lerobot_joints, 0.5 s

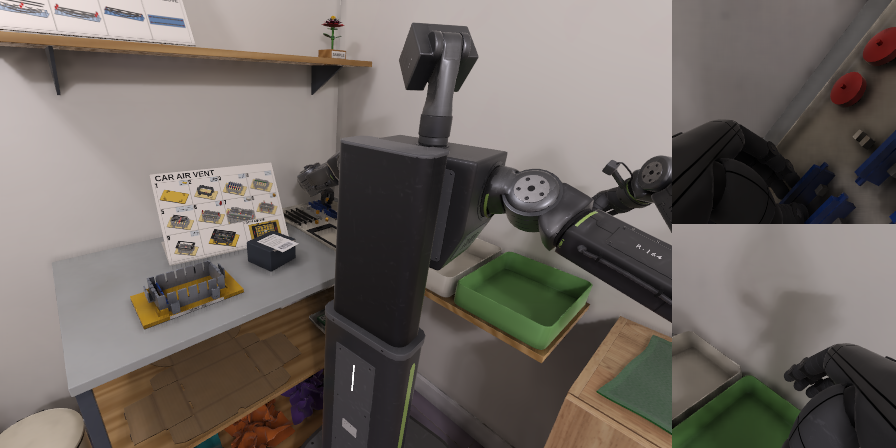R joints -41 67 65 141 105 -72 35, 324 -267 286, -11 51 -85, 98 18 -2, 81, tips 13 -10 103, 18 89 104, 3 90 105, -11 90 102, -24 88 86. L joints 25 60 -3 35 91 -49 -72, 464 705 24, 13 19 -97, -99 12 -11, 11, tips 13 -27 105, 20 -51 106, 6 -51 106, -8 -34 55, -18 -33 50. Torso joints 717. Base. Camera -629 -343 578, 68 61 -40, 68 -73 4
{"right_j1.pos": -40.5, "right_j2.pos": 66.9, "right_j3.pos": 64.9, "right_j4.pos": 140.8, "right_j5.pos": 105.1, "right_j6.pos": -71.8, "right_j7.pos": 34.7, "right_grip.pos": 100, "right_thumb_x.pos": 12.6, "right_thumb_y.pos": -10.3, "right_thumb_z.pos": 103.3, "right_index_x.pos": 17.7, "right_index_y.pos": 89.0, "right_index_z.pos": 104.3, "right_middle_x.pos": 3.3, "right_middle_y.pos": 89.5, "right_middle_z.pos": 105.3, "right_ring_x.pos": -10.5, "right_ring_y.pos": 89.9, "right_ring_z.pos": 102.2, "right_little_x.pos": -23.6, "right_little_y.pos": 87.9, "right_little_z.pos": 85.7, "left_j1.pos": 25.0, "left_j2.pos": 60.4, "left_j3.pos": -3.4, "left_j4.pos": 34.5, "left_j5.pos": 90.7, "left_j6.pos": -49.3, "left_j7.pos": -71.6, "left_grip.pos": 14, "left_thumb_x.pos": 12.7, "left_thumb_y.pos": -27.4, "left_thumb_z.pos": 105.0, "left_index_x.pos": 19.6, "left_index_y.pos": -51.2, "left_index_z.pos": 105.5, "left_middle_x.pos": 5.5, "left_middle_y.pos": -51.2, "left_middle_z.pos": 105.5, "left_ring_x.pos": -8.0, "left_ring_y.pos": -34.2, "left_ring_z.pos": 55.2, "left_little_x.pos": -17.9, "left_little_y.pos": -32.6, "left_little_z.pos": 50.1, "t1.pos": 717.4, "forward.pos": 0.0, "left.pos": 0.0, "turn_left.pos": 0.0}

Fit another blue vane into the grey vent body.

{"right_j1.pos": -40.5, "right_j2.pos": 66.9, "right_j3.pos": 64.9, "right_j4.pos": 140.7, "right_j5.pos": 105.1, "right_j6.pos": -71.8, "right_j7.pos": 34.7, "right_grip.pos": 100, "right_thumb_x.pos": 12.5, "right_thumb_y.pos": -10.3, "right_thumb_z.pos": 103.3, "right_index_x.pos": 17.8, "right_index_y.pos": 89.0, "right_index_z.pos": 104.3, "right_middle_x.pos": 3.3, "right_middle_y.pos": 89.5, "right_middle_z.pos": 105.3, "right_ring_x.pos": -10.6, "right_ring_y.pos": 89.9, "right_ring_z.pos": 102.2, "right_little_x.pos": -23.7, "right_little_y.pos": 87.8, "right_little_z.pos": 85.8, "left_j1.pos": 25.1, "left_j2.pos": 60.4, "left_j3.pos": -3.5, "left_j4.pos": 34.6, "left_j5.pos": 90.5, "left_j6.pos": -49.2, "left_j7.pos": -71.5, "left_grip.pos": 0, "left_thumb_x.pos": 12.7, "left_thumb_y.pos": -35.9, "left_thumb_z.pos": 104.6, "left_index_x.pos": 19.7, "left_index_y.pos": -43.5, "left_index_z.pos": 105.3, "left_middle_x.pos": 5.6, "left_middle_y.pos": -43.9, "left_middle_z.pos": 105.2, "left_ring_x.pos": -8.1, "left_ring_y.pos": -34.2, "left_ring_z.pos": 54.7, "left_little_x.pos": -17.8, "left_little_y.pos": -32.5, "left_little_z.pos": 50.1, "t1.pos": 717.4, "forward.pos": 0.1, "left.pos": -0.1, "turn_left.pos": 0.0}
